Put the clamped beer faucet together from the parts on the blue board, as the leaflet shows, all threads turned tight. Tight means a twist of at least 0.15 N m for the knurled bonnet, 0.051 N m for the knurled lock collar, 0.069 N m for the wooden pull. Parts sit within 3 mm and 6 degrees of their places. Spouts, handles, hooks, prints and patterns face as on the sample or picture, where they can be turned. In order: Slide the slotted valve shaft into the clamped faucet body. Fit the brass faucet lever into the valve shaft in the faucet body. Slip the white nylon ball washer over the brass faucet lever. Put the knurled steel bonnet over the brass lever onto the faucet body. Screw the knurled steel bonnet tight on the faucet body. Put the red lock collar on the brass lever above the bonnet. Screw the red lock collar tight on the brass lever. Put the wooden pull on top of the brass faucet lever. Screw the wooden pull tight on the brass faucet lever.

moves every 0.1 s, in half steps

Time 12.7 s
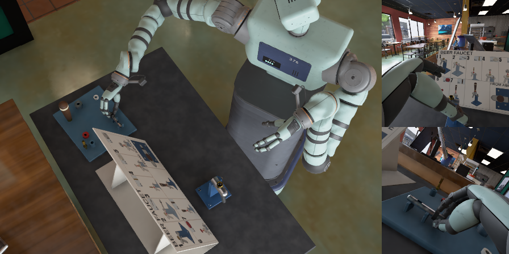C563 R433871455493583445431456443010t513526605i520550605m505547605e483843560 L557807402423562512535526590081t513510603i518411604m503411605e612858404

Rt502525491i498488497m499492495
Rt502519494i498490497m499492496
R502494502t501515495i499491497m499493497 L504496500
R504476502 L512494495
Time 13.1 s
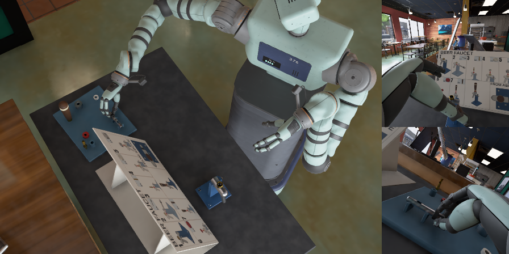C563 R433870456493583445431456443009t513527605i520550606m505547605e483843561 L557807402423562512535526590081t513510603i518411604m503411605e612858404

R504450500 L523492488e529494482
R504424498498502500500t502515495 L534490479e550488468
R507406493 L546486468e563486465
R513398487t503517494i498490496m500492496 L555484461e570484466
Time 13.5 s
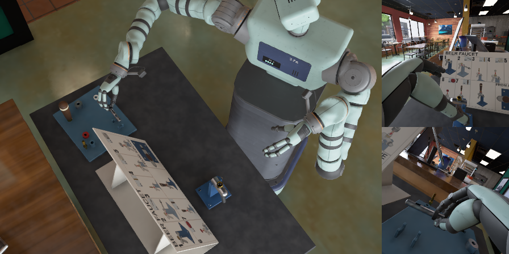C563 R434853454493583445430456444008t512527605i521550606m505547605e480835561 L565805396423562512535526590081t513510603i518411604m503411605e622855398

R518396478498502498500t503519493i497489496m500491495 L561482457e560488477
R526400468t503521491i497488495 L563482455e549492486
R535408457498502500500t503521492 L562480453e541494491
R546422446498504500500m499491495 L562482453e538494493
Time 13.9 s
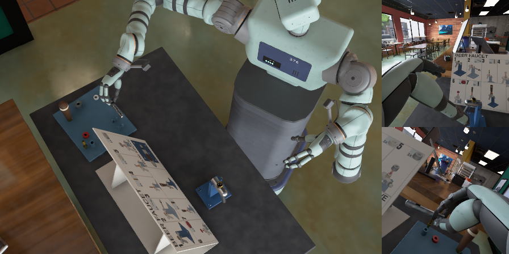C563 R440833446492582444429456445008t512527604i520549605m506547605e474823557 L578801386423562512535526590081t513510603i518411604m503411605e634853394

R557436439498502498500 L563482455e536492493
R569454434498502498500 L563482455e534490493
R575472434 L561482455e532490493
R579488435498502498500 L555484461e526490494
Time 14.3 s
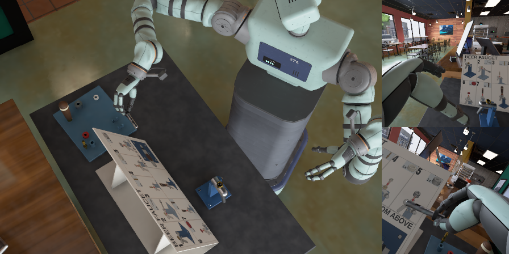C563 R455826431492582443427456447008t512527604i520549605m506547605e467816544 L591798376423562512535526590081t513510603i518411604m503411605e643851392

R583500437496502498500 L548486468e520490494
R585510439496502498500 L534488475
R588518443 L525490484
R590524449498500498500 L513494493
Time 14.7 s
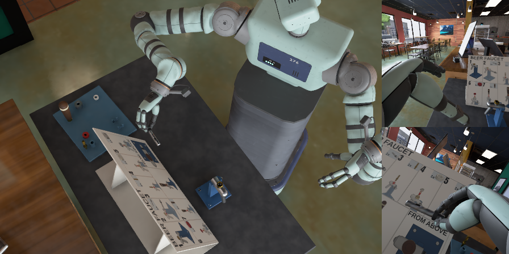C563 R474829418492581442426456449008t512527604i520549605m506547605e464826523 L598796370423562512535526590081t513510603i518411604m503411605e647849391

R591528455498502498500 L506496500
R589534459
R589538461
R589540465498502498500
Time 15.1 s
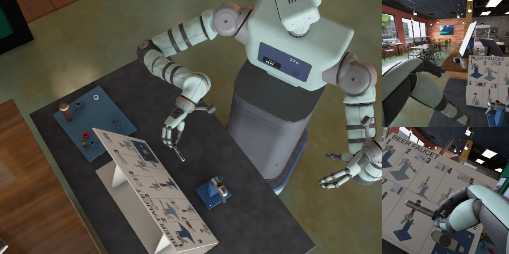C563 R493838408491581441425456451008t512527604i520549605m506547605e469839502 L598796370423562512535526590081t513510603i518411604m503411605e647848391

R588542469t504515495i498492497m499495498
R582544471498502498500t504516494i498491496m499494497e553550438
R574542476498502498500t504515495i498491497m499495498e550542450
R557532483t503515495e541530463
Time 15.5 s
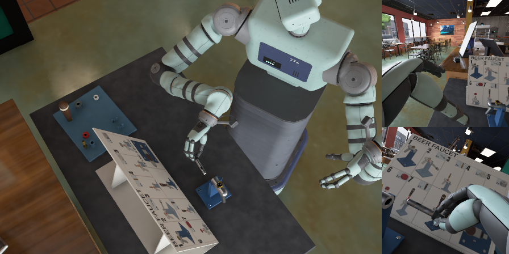C563 R510847402491580440423456453009t513527604i520550606m505547605e481851488 L598796370423562512535526590081t513510603i518411604m503411605e647848391

R539522487498500498500t502515495e528520476
R520510494e515508487
R506500502500500500500e504500496
hold
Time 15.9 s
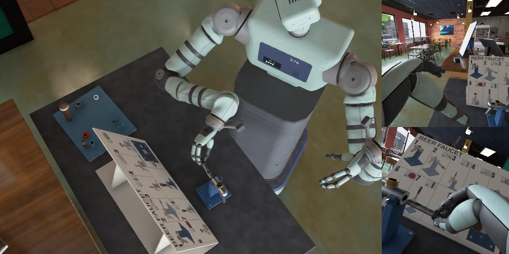C563 R514850400491580440423456453008t513527604i520550606m505547605e485854484 L598796370423562512535526590081t513510603i518411604m503411605e647848391

R498498502
R498498502
hold
hold
R498496504 L500496504
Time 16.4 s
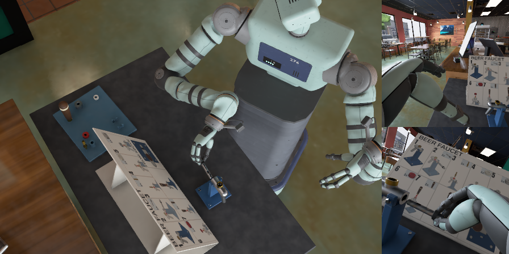C563 R514850400491580440423456453008t513527604i520550606m505547605e485854484 L598796370423562512535526590081t513510603i518411604m503411605e647849391

R496496504 L500494506
hold
hold
hold
R500498502498500500500
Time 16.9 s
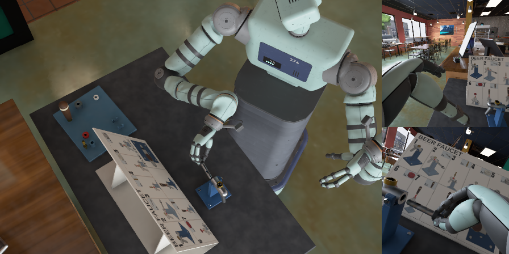C563 R513850400491580440423456453008t513527604i520550606m505547605e485854485 L598796371423562512535526590081t513510603i518411604m503411605e648848391

R500498502494496502500
R502496502492492503500
R502496500492490503500
R504496496494492502500
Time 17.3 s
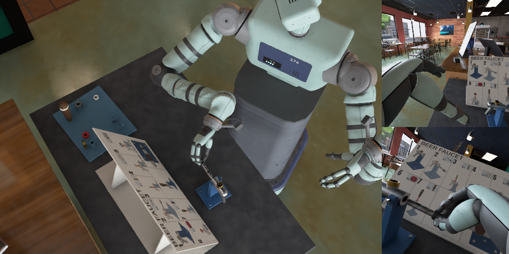C563 R514850400493576436427452452008t513527604i520550606m505547605e482852487 L598796371423562512535526590081t513510603i518411604m503411605e648848391

R506496494496496500500t501514496i499490496
R506496494
R506496494 L500496502
R507496493
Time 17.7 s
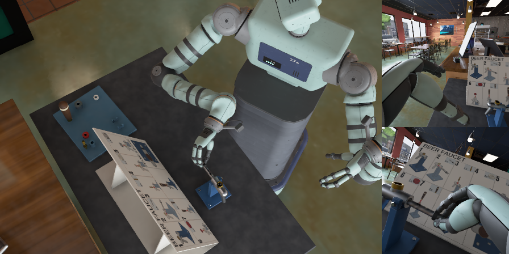C563 R515850398494576435427452451009t512526605i520549605m505546605e482851486 L598796370423562512535526590081t513510603i518411604m503411605e648848391

R507496493
R507496493
R507496493
R506498494e501492490
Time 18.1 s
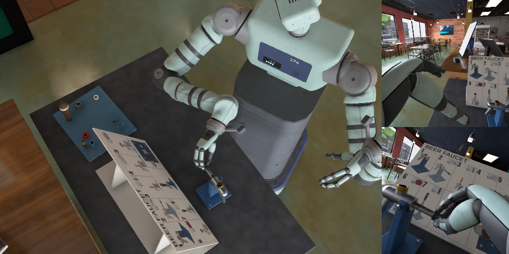C563 R516850396493576435427452451009t512526605i520549605m505546605e484852484 L598796370423562512535526590081t513510603i518411604m503411605e648848391

R506498494
R506496494
R507496493
R507496493t503515495m500496498
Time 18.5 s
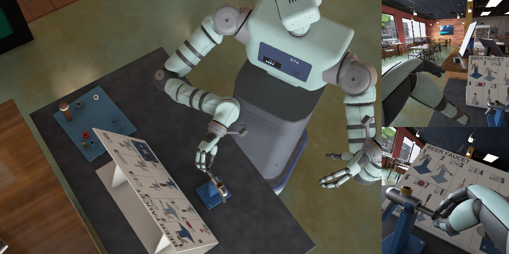C563 R518850393494576435427452451009t512526605i520549605m505546605e485851482 L598796370423562512535526590081t513510603i518411604m503411605e648848391

R506496494
R506498494
R507498493
R507496493
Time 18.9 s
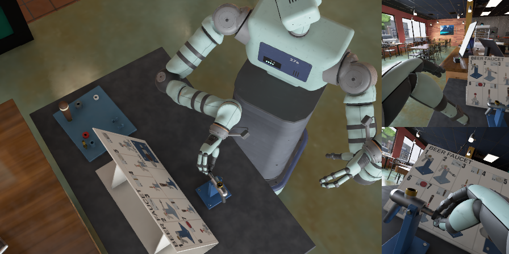C563 R519850391494576435427452451009t513527605i521549605m505547605e486851480 L598796371423562512535526590081t513510603i518411604m503411605e648848391

R506496494
R506496494
R507496493
R507498493
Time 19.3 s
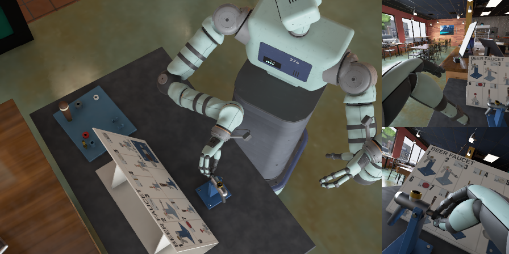C563 R521850389494576435427452451009t513527605i521549605m505547605e488851478 L598796370423562512535526590081t513510603i518411604m503411605e648848391

R505498492
R506496494
R506496494
R504498494e499492490
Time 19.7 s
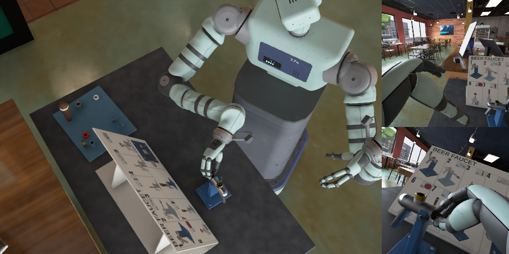C563 R522850387494576435427452451008t513527605i521549605m505547605e489851476 L598796370423562512535526590081t513510603i518411604m503411605e648848391

R502498498e498492494
Rt502516495i497489496
Rt503518494i497488495m499495498
Rt503520492m499494497
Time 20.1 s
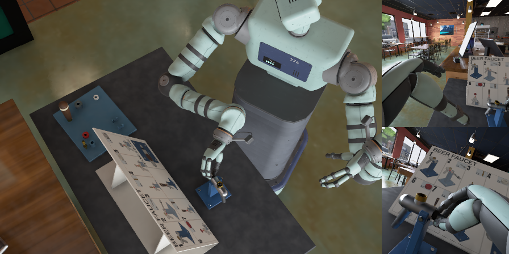C563 R522850387493576435427452451008t513527605i520549605m505547605e489850475 L598796371423562512535526590081t513510603i518411604m503411605e647848391

Rt501510497i499493498m500497499
Rt500499500i501500500m501500500
R500498502i501501500m501501500
Rt500498500i500502500m500502500
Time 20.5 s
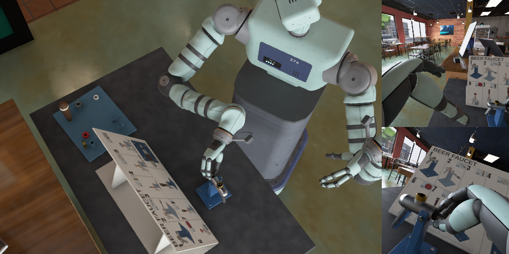C563 R522850387494576435427452451011t512525605i521551606m506548605e489850475 L598796371423562512535526590081t513510603i518411604m503411605e648848391

Rt500498500i500502500m500503500
R500498502500498500500t500497500i500503500m500503500
R500492506t501492500i500508500m500510500
R501482512500500500500t501495500i500507500
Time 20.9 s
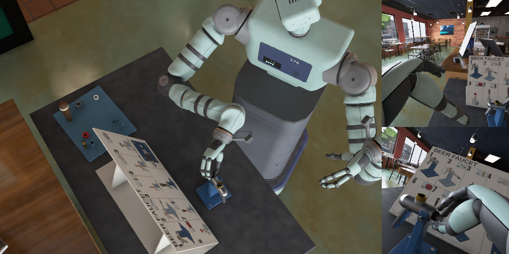C563 R522849388494576435428452451022t512520605i520556606m506554605e488850475 L598796370423562512535526590081t513510603i518411604m503411605e648848391

R501476516t500498500
R501472518
R501476514t500501500
hold
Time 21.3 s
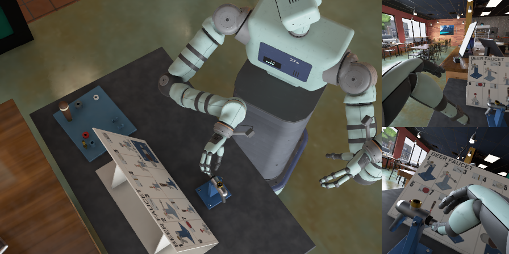C563 R522844390494576435427452451026t513520605i520559605m505559605e489851475 L598796371423562512535526590081t513510603i518411604m503411605e648848391

hold
hold
Rt500499500i499502500
Rt500493501i499509501m499494497
Rt500482501i497520501m499482482
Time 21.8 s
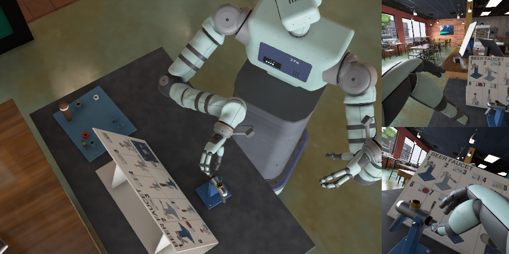C563 R522844390494576435427452451031t512516605i520564606m505555603e489851475 L598796370423562512535526590081t513510603i518411604m503411605e648848391

Rt500474499i495524499m499480469
Rt500476498i494521497m499485464
Ri496512497m500495475
Ri497506498m501498490
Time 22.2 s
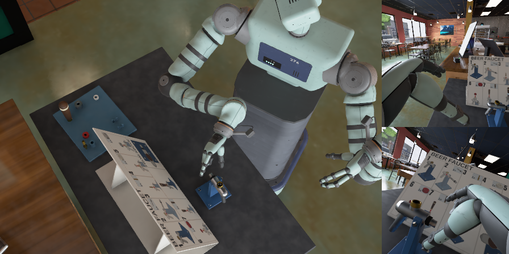C563 R522844390494576435427452451059t512491604i514588604m504537566e489851475 L598796370423562512535526590081t513510603i518411604m503411605e648848391

Rm501500495
hold
R498492506t500507501i499492501
R489478513502500498500t501510498i500486494e488488503
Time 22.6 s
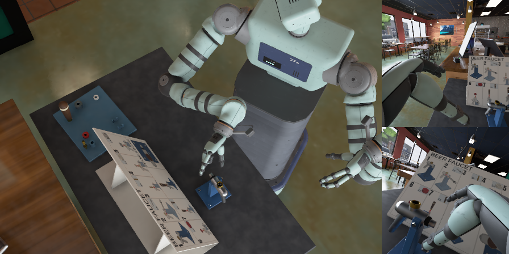C563 R522844391494576435427452451055t513493604i512584604m505537563e489851475 L598796370423562512535526590081t513510603i518411604m503411605e648848391

R478464524506498498500t500514493i500483489
R459454539508496497500t500513487i500488487
R440450549510494495500t500511488i501490492e453474542
R428450556510494495500t500511492i501490497e442464555
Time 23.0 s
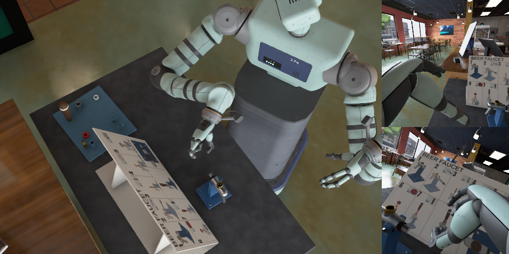C563 R512834399499580440428458445030t513509592i513567592m505537562e482846481 L598796370423562512535526590081t513510603i518411604m503411605e648848391

R422454556510494497500t500510497i501490500e443460565
R418458555510494497500t501507499i501495500e448458574
R416460553510496497500t501503500i501496500e454456580
R416464549510496497500e462460581
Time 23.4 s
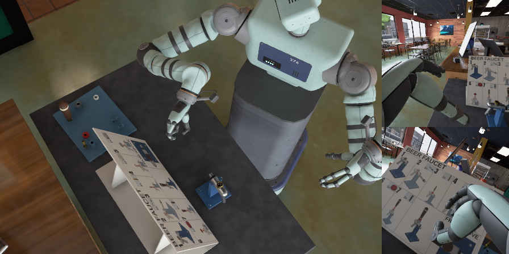C563 R494826411503584446429464439018t514517591i514559592m505537562e470837497 L598796371423562512535526590081t513510603i518411604m503411605e648848391

R411466545510494497500i500498500e472464578
R409470543510494497500t500502500e480472574
R407472540510496497500t500504500e487476563
R405476536510496497500t500500499i500499500e492482551
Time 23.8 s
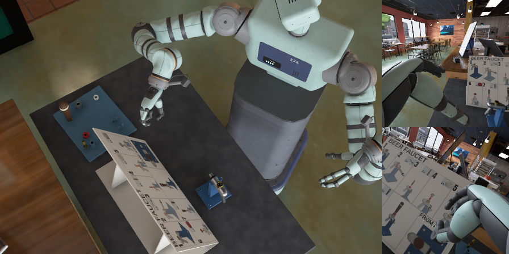C563 R473820420508588453431470433015t514519591i514558592m505537562e465830514 L598796371423562512535526590081t513510603i518411604m503411605e647848391

R402480534510494499500t500503499i501495498m500500499e497486538
R402486530512494499500t500502500i500500499m500499500e498490524
R400490526510494499500t500503500i500497499m500500499e499492510
R399500520510494499500t500501500i499502501m500500501e498494498
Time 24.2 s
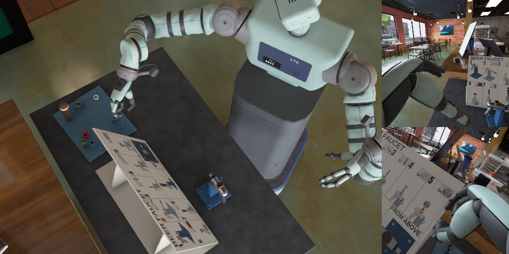C563 R451818426512591460435477428012t514521590i515555591m505536562e464828520 L598796371423562512535526590081t513510603i518411604m503411605e647848391

R399506516512494499500e499494486
R401514512512494501500e500498474
R404524508510494501500i500501500 L502498502
R410540501510494501500
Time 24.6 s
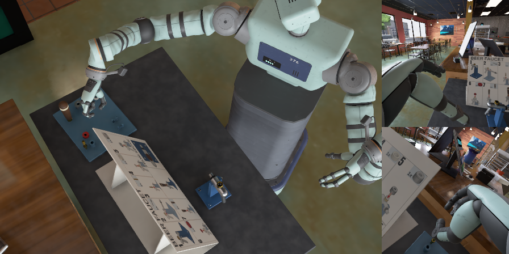C563 R429823429515594468439484423012t514522590i514557592m505537563e464827516 L598796371423562512535526590081t513510603i518411604m503411605e647848391

R415552495512494501500
R427566490512494501500
R443578487512494503500
R461586485512494503500
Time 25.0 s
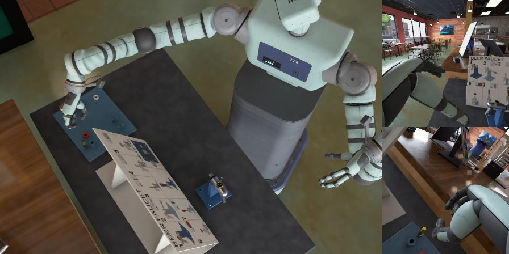C563 R413838427517596477443491418012t514522590i514557591m505537563e465827506 L598796371423562512535526590081t513510603i518411604m503411605e647848391

R477586486512494503500
R491574491508496503500
R502556494506496502500
R506536496504498502500
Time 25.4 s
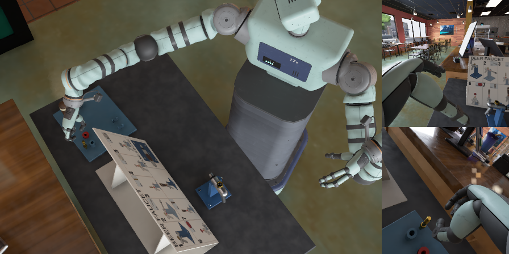C563 R411854425518597483446495416013t514522590i514557591m505537563e467830501 L598796371423562512535526590081t513510603i518411604m503411605e648848391

R504520498504500502500
R504508500
R504500500
hold
hold
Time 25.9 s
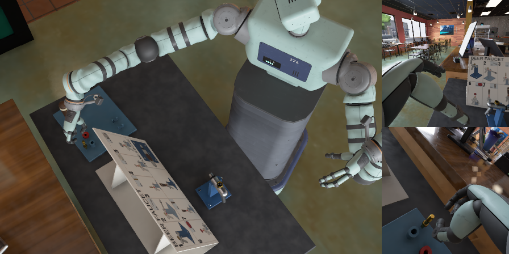C563 R411856424517597485446496416013t514522590i514557591m505537563e467831500 L598796371423562512535526590081t513510603i518411604m503411605e648848391

hold
hold
R504496502
R506496502
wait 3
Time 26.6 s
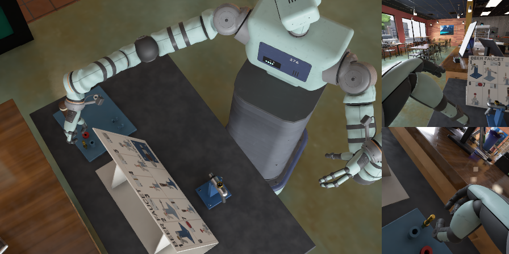C563 R412856424517597485446496416013t514522590i514557591m505537563e467832500 L598796371423562512535526590081t513510603i518411604m503411605e648848391

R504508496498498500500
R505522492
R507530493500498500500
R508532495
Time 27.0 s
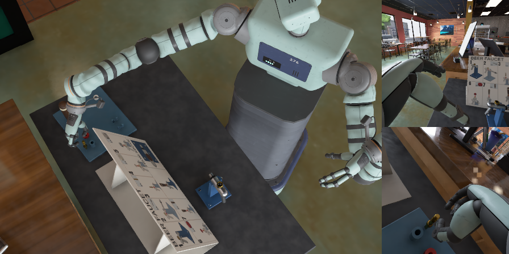C563 R412861423517597484447496415013t514522590i514557591m505537563e468834499 L598796371423562512535526590081t513510603i518411604m503411605e647848391

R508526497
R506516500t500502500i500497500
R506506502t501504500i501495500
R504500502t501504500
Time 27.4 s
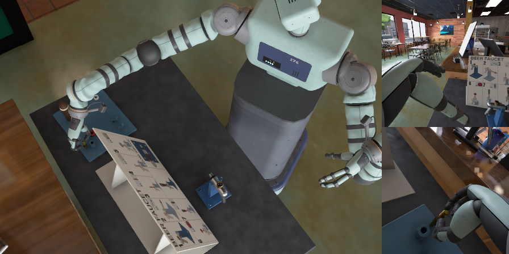C563 R413866422517597485447496415010t514523590i515555592m505537563e469836499 L598796371423562512535526590081t513510603i518411604m503411605e648848391

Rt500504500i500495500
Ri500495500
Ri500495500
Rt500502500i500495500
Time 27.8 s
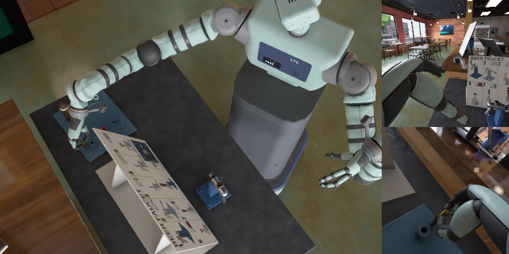C563 R413866422517597485447496415003t514527590i515549592m505537563e469836499 L598796371423562512535526590081t513510603i518411604m503411605e648848391

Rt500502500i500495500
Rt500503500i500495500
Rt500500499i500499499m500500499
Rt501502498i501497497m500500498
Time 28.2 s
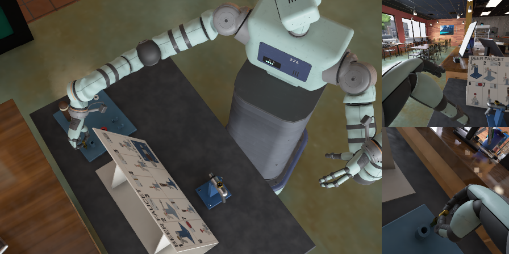C563 R413866422517597485447496415001t514528591i515546593m505536563e469836499 L598796371423562512535526590081t513510603i518411604m503411605e648848391

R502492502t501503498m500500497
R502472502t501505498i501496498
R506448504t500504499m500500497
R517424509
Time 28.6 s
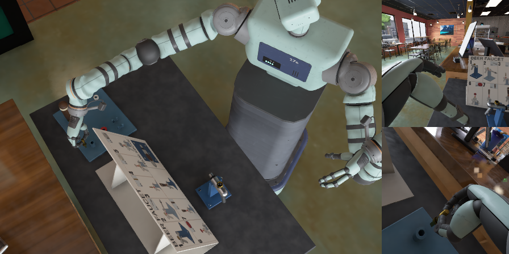C563 R413860422517597484447496415000t515528590i516546591m505537560e468834500 L598796371423562512535526590081t513510603i518411604m503411605e648848391

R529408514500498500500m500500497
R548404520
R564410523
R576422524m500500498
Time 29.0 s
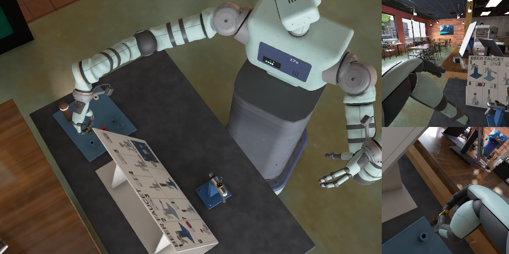C563 R423841426517597485448495415000t514528590i516546591m505537557e466830507 L598796371423562512535526590081t513510603i518411604m503411605e648848391

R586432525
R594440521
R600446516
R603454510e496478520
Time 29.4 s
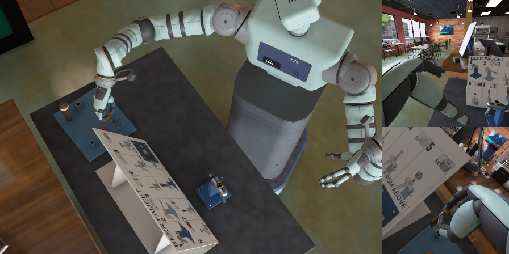C563 R442828430516597484448495415000t514528590i516546591m505537555e464826517 L598796371423562512535526590081t513510603i518411604m503411605e647848391

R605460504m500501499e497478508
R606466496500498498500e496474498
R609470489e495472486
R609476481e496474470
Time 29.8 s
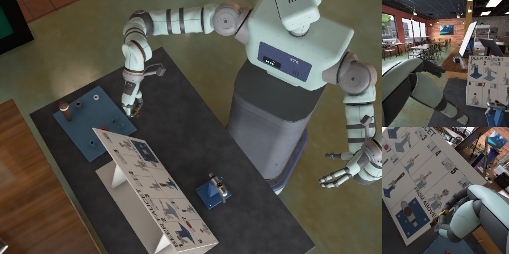C563 R465821429516597485448495415001t514528590i516546591m505538554e463820518 L598796371423562512535526590081t513510603i518411604m503411605e647848391

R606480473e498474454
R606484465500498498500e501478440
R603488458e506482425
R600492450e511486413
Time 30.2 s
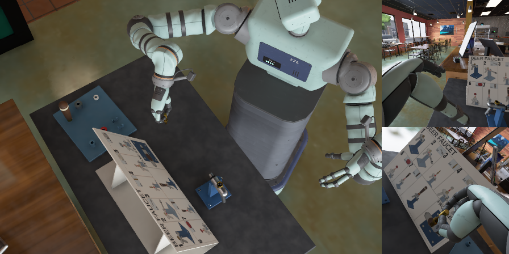C563 R488819422517597485448496415001t514528590i516546591m505538554e463814506 L598796371423562512535526590081t513510603i518411604m503411605e647848391

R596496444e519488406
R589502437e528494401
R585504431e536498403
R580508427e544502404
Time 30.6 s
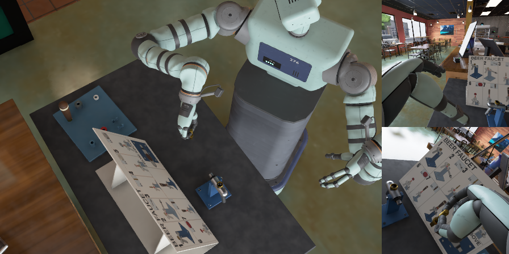C563 R507820407517597485448496414001t514528590i516546591m505538554e469812485 L598796370423562512535526590081t513510603i518411604m503411605e647848391

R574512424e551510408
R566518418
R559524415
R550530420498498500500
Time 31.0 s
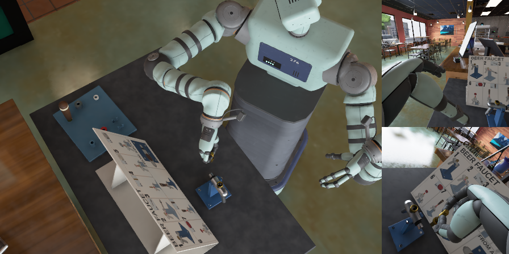C563 R522824389517597486449497414001t514528590i516546591m505538554e481813466 L598796370423562512535526590081t513510603i518411604m503411605e648848391

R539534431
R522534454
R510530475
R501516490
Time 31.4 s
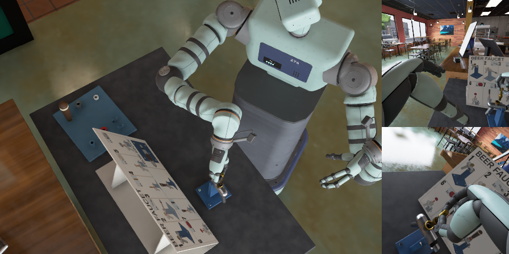C563 R529832378517598486449496414001t514528590i516546591m505538554e489818459 L598796370423562512535526590081t513510603i518411604m503411605e648848391

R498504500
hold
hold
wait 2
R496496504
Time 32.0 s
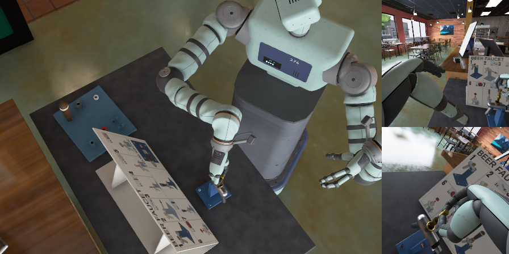C563 R529833377517597485449496414001t514528590i516546591m505538554e489819459 L598796370423562512535526590081t513510603i518411604m503411605e648848391

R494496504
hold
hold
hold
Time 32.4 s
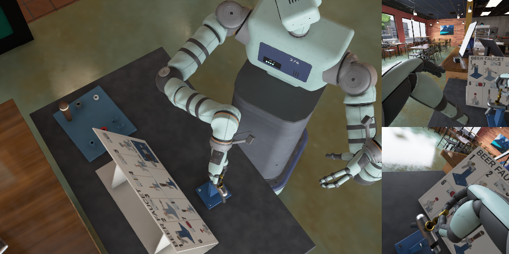C563 R528832377517597485449496414001t514528590i516546591m505538554e489819459 L598796370423562512535526590081t513510603i518411604m503411605e648848391

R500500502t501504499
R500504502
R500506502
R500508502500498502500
